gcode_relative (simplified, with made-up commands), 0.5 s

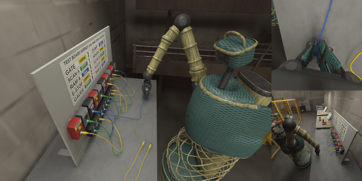R 521 -283 26, 1 4 -100, 97 -26 0, 12. Base. Camera 539 746 831, 6 -81 -58, -100 -10 2

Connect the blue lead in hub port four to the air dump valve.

G91 G1 X42.7 Y64.5 Z69.8 A0.1 B0.2 C17.8 S0.0
